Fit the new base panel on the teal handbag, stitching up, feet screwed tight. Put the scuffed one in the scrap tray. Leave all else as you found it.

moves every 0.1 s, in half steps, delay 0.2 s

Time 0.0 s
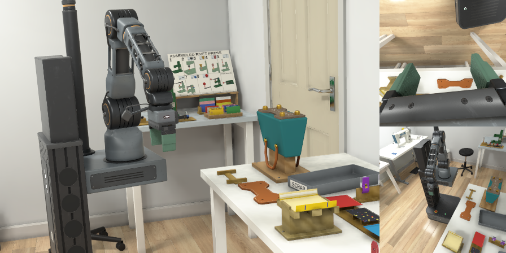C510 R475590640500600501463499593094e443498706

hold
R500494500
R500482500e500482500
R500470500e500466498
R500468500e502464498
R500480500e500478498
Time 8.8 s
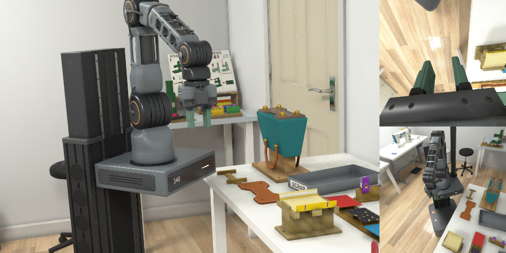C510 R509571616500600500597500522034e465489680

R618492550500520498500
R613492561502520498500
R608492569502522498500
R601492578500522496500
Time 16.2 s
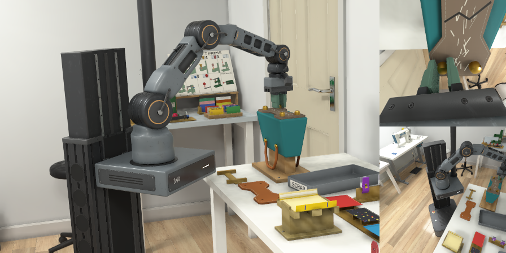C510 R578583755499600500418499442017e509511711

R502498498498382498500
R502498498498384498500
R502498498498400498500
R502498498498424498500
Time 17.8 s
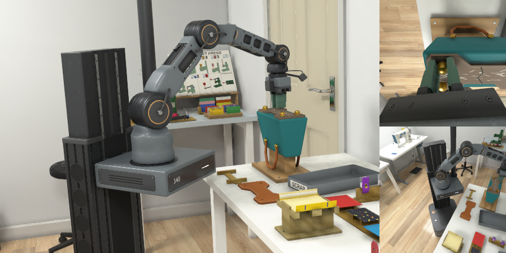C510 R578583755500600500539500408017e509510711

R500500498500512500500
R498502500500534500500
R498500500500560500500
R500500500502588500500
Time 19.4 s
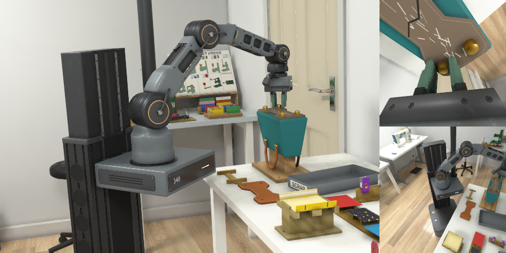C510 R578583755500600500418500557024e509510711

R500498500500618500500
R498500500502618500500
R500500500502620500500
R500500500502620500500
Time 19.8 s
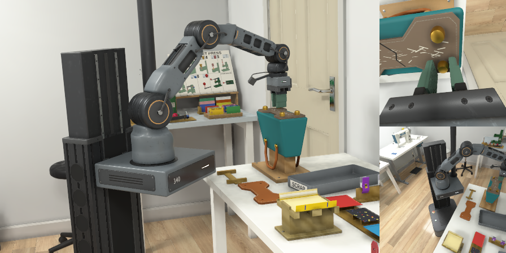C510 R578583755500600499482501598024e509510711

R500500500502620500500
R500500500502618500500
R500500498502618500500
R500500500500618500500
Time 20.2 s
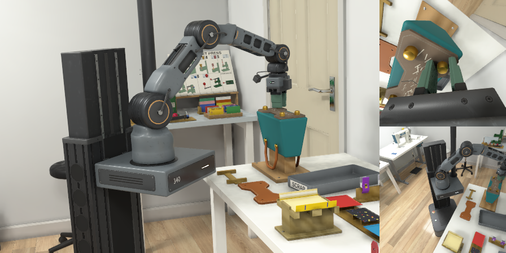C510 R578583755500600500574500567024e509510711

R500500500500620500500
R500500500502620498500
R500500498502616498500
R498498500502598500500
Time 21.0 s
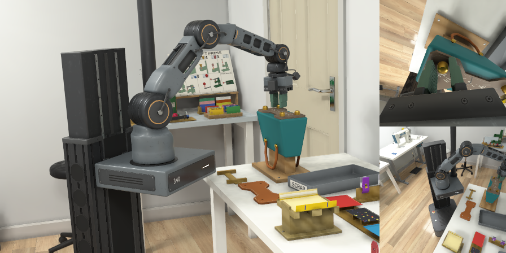C510 R578583755500600500568499427024e509510711

hold
hold
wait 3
R500502498500498500476
R500502498500494500500
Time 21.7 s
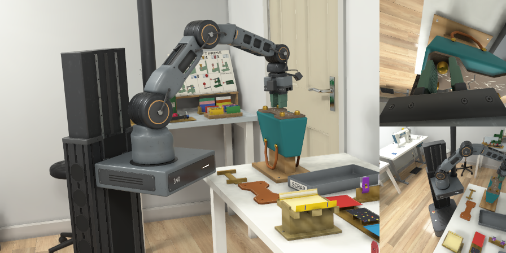C510 R578583755500600500567500425024e509510711

R500502500500492500500
R500500500500488500500
R502500500500466500500
R502500500500440500500
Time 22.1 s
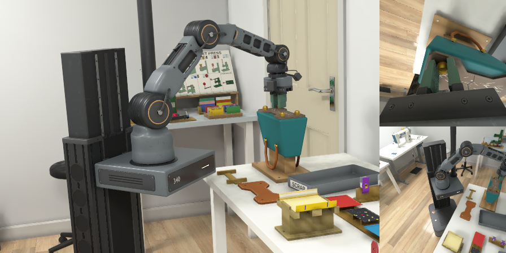C510 R578583755500600500570500429018e509510711

R502500500498412500500
R502500500498392500500
R500500500498382500500
R500500500498380500500
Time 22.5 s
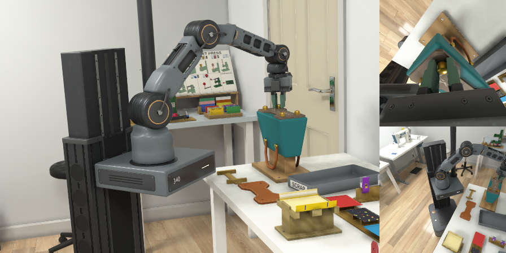C510 R578583755500600500599500483017e509510711

R500500500498382500500
R500500500498380500500
R500500500496380498500
R500500500496382498500
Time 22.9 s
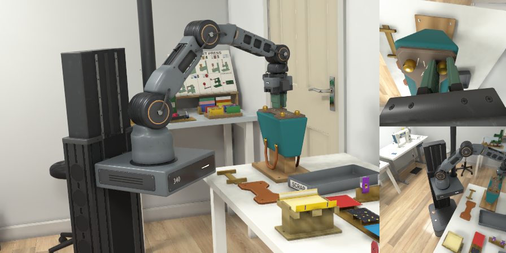C510 R578583755500600501574500567017e509510711

R500500498498382500500
R500500498498380500500
R500500498496380500500
R500500498496382500500
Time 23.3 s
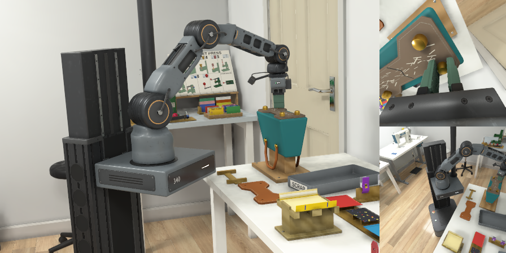C510 R578583755500600501494499600017e509510710

R500500498496382498500
R500500498496382498500
R500500498496380498500
R500500498496380496500
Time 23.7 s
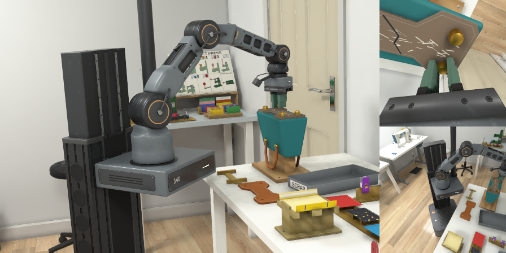C510 R578583755500600502426499567017e509510710

R500500498496380496500
R502500498496380496500
R502500498498382496500
R502500498498382498500
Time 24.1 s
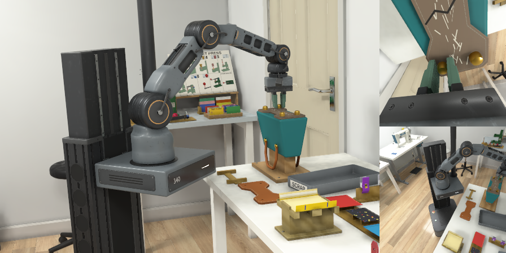C510 R578583755499600500401499483017e509510711

R502500498498380498500
R502500498498382498500
R502500498498382498500
R502498498498384498500
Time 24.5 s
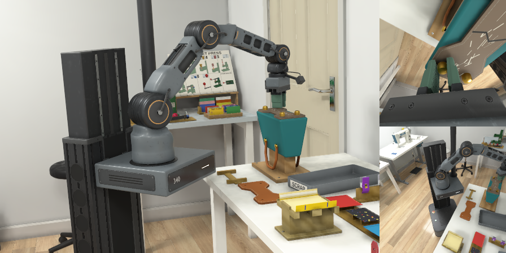C510 R578583755499600500461500408017e509511711

R502500498498400498500
R502500498498424498500
R502500498498458498500
R502500500498486498500
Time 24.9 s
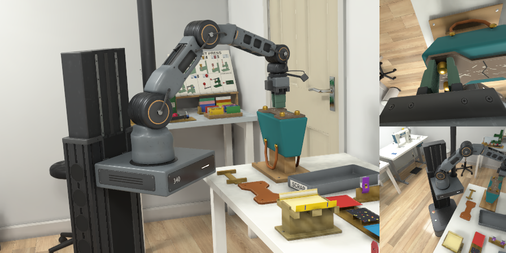C510 R578583755500600500534500406017e509510711

hold
hold
R502500500498504498510
R502500498498506498507
R502500498500508498500
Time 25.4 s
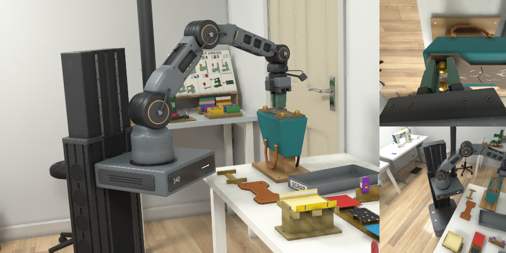C510 R578583755500600500540500408017e509510711

R502500500500512498500
R500498500498534500500
R498498500500562500500
R500500500500590500500
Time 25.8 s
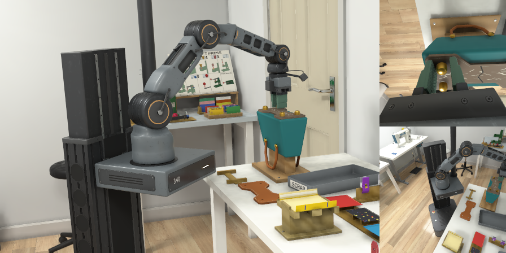C510 R578583755500600500531500405024e509510711

R500500500502610500500
R500500500502618500500
R500500500500618500500
R500500500500618500500
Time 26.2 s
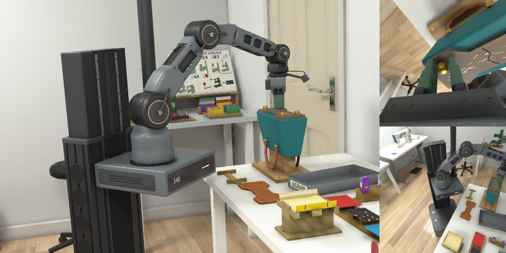C510 R578583755500600500472500404024e509510711

R500500500502620500500
R500500498502620498500
R500500498500618500500
R500500500502618500500
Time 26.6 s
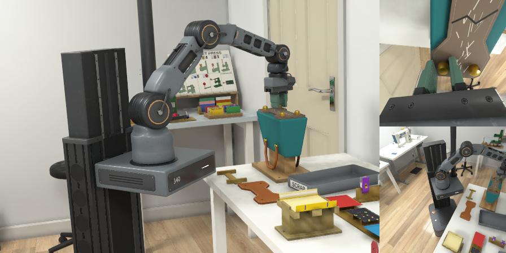C510 R578583755500600500408500461024e509510711

R500500500502618500500
R498498500502618500500
R500500500502620500500
R500500500502620500500
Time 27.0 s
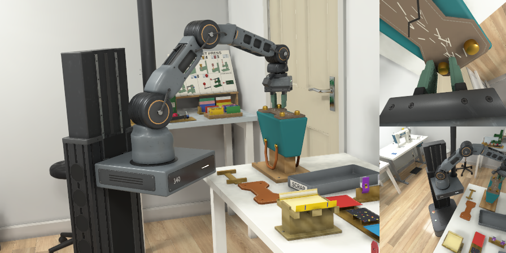C510 R578583755500600500412500548024e509510711

R500500500500618500500
R500500500500618500500
R500500500502620500500
R500500498502620500500
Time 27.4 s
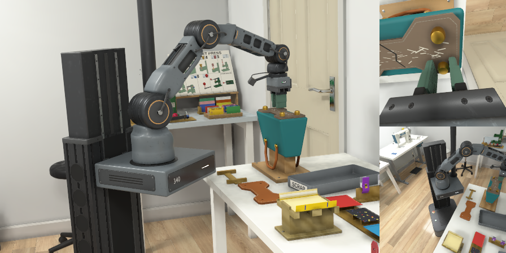C510 R578583755500600499493501600024e509510711

R500500498502618500500
R500500500502618500500
R500498500502620500500
R500498500502620500500
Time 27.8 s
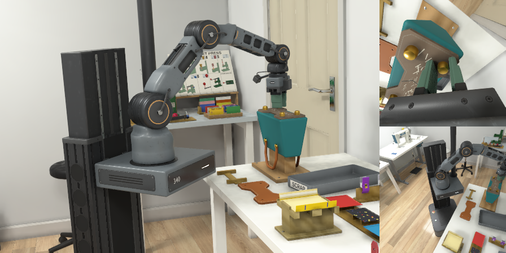C510 R578583755500600500566500575024e509510711

R500500500500618498500
R500500500500618500500
R500500500502616500500
R500500500502600500500
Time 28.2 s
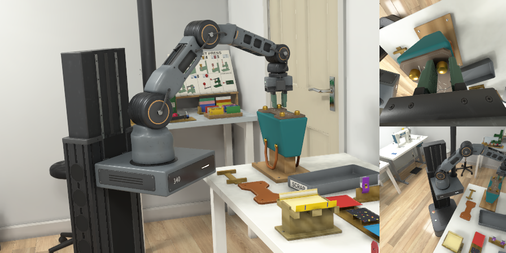C510 R578583755500600499599500485024e509510711

R498500500500576500500
R500500500500544500500
R500500500
hold
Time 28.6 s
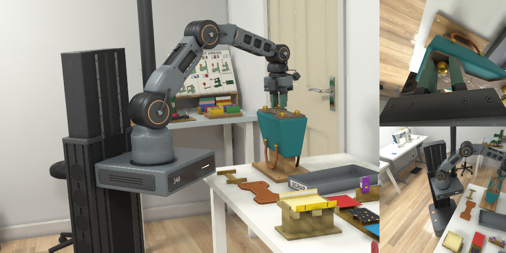C510 R578583755500600500571500430024e509510711

hold
R500500500500496500475
R500500500500494500500
R500500500500492500500
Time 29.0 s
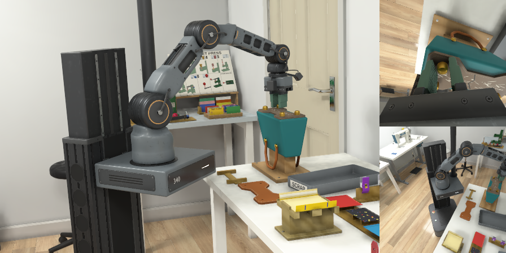C510 R578583755500600500567500425024e509510711

R500500500500488500500
R500500500500466500500
R500500498500440500500
R500500498498412500500
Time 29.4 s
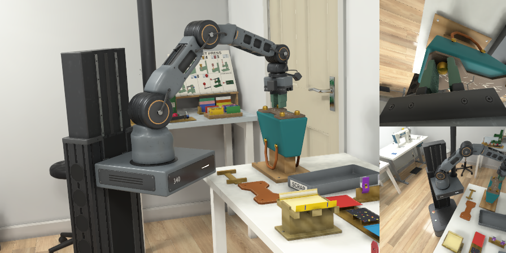C510 R578583755500600500573500432018e509510711

R500500498498392500500
R500500498498382500500
R500500498498382500500
R502500498498380500500
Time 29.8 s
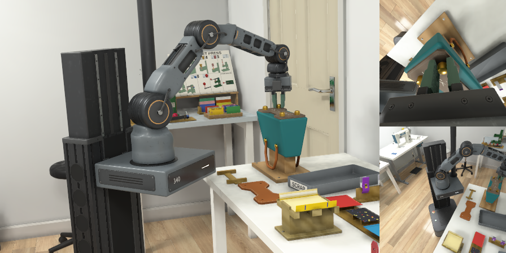C510 R578583755500600500600500495017e509510711

R502500498498380498500
R502500498498382498500
R502500498498382498500
R502500498496382498500
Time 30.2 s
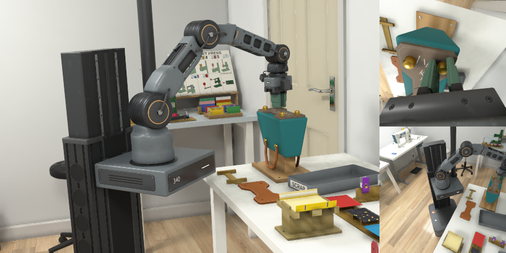C510 R578583755500600501574500567017e509510711

R502500498496380498500
R502500498496380498500
R502500498496380498500
R502500498496382498500
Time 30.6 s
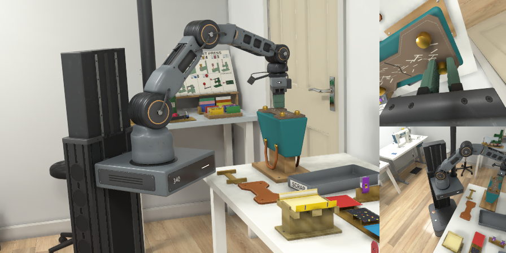C510 R578583755500600501494499600017e509510710

R502500498496382498500
R500500500496380498500
R500500500496380496500
R500500500498380496500
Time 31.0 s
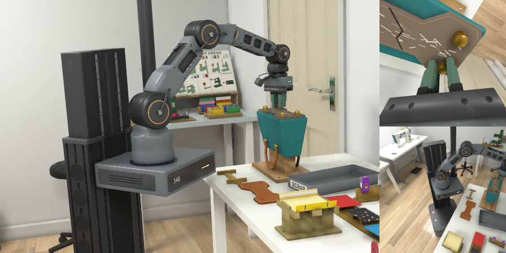C510 R578583755499600501419499558017e509510710

R500498498498382498500
R500498498498382498500
R500496498498382498500
R500496498498380498500
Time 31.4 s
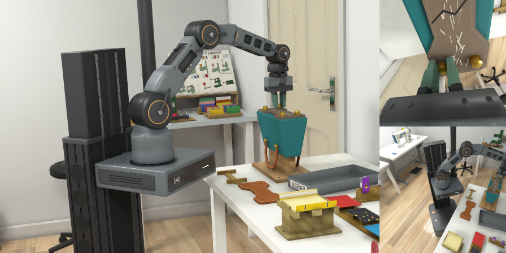C510 R578583755499600500404499472017e509510711

R500494498498380498500
R500494498498382498500
R500492498498386498500
R500492498498400498500
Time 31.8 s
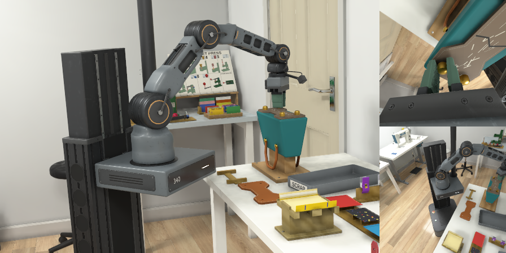C510 R578583755500600500472500404017e509510711

R500492498498422498500
R500492498498458498500
R500492498498486498500
hold
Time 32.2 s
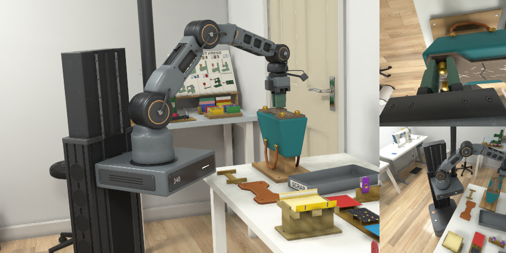C510 R578583755500600500534500406017e509510711

hold
R498498498500500500500
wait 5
R500500498
hold
hold
hold
hold
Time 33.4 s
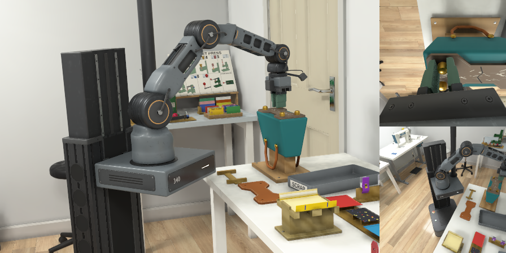C510 R578583755500600500540500408017e509510711

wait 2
R500496498500504500510
R500494498498506498507
R500492498498506498500
R500492498500512500500
R500492498500534500500
R500498498500562500500
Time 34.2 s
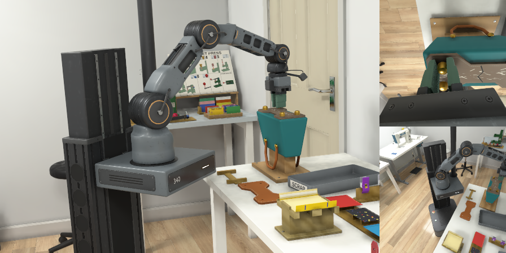C510 R578583755500600500537500407017e509510711

R500502500500590500500
R500502500500608500500
R500502500502616500500
R500502500502618498500
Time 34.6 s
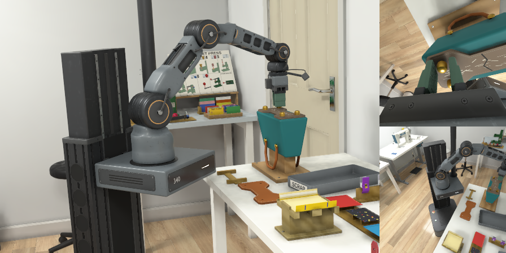C510 R578582755500600500483500401024e509510710

R500500500500620500500
R500498500500620500500
R500500500502620500500
R498500500502618500500
